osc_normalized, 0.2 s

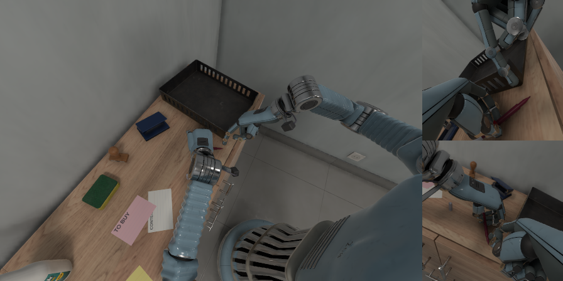R 419 -100 889, -45 12 -88, 86 33 -39, 0, tips 34 119 86, 32 167 127, 6 63 69, -9 58 62, -21 57 56. L 530 -1 821, 6 7 -100, -77 64 0, 5, tips 17 -76 126, 25 -98 127, 6 -98 127, -11 -97 123, -28 -97 106. Camera 281 226 1448, 35 -37 -86, -66 -75 6

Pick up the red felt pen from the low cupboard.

[-0.041, -0.034, 0.106, 0.000, 0.000, 0.000, 1.00, 0.000, 0.000, 0.000, 0.000, 0.000, 0.000, 0.000, 0.000, 0.000, 0.000, 0.000, 0.000, 0.000, 0.000, 0.000, 0.007, 0.006, 0.067, 0.000, 0.000, 0.000, 0.99, 0.000, 0.000, 0.000, 0.000, 0.000, 0.000, 0.000, 0.000, 0.000, 0.000, 0.000, 0.000, 0.000, 0.000, 0.000]
